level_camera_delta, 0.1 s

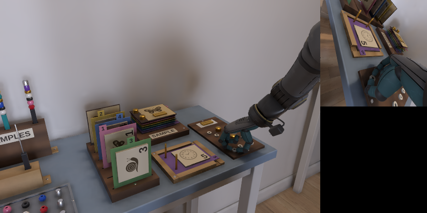R 198 395 575, 0 100 0, -88 0 48, 3, tips 14 27 90, 15 49 91, 5 37 56. Base. Camera 399, -1 40 92, 100 2 0

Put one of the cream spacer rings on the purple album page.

R500495501500500500497t500503499i500497499m500500500
